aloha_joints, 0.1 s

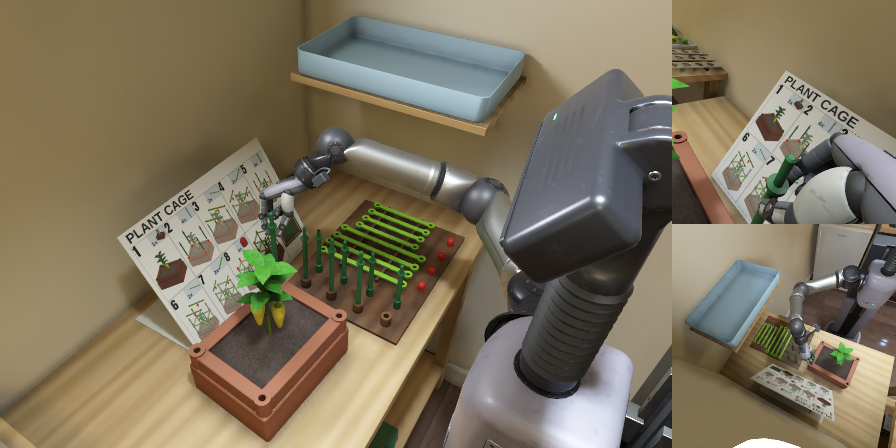R joints 75 59 120 87 -79 -65 14, 565 -177 1012, -13 45 -88, 95 32 2, 0, tips 12 30 104, 13 49 105, 5 37 60, -9 31 54. Torso joints 738. Base. Camera 87 392 1657, 39 -65 -65, -85 -52 1
[1.314, 1.037, 2.089, 1.524, -1.377, -1.128, 0.243, 0.00, 0.012, 0.030, 0.104, 0.013, 0.049, 0.105, 0.005, 0.037, 0.060, -0.009, 0.031, 0.054, 0.738, 0.000, 0.000, 0.000]

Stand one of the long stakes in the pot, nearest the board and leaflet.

[1.288, 1.045, 2.077, 1.532, -1.377, -1.094, 0.231, 0.00, 0.013, 0.038, 0.102, 0.014, 0.041, 0.103, 0.005, 0.037, 0.059, -0.009, 0.031, 0.054, 0.738, 0.000, 0.000, 0.000]
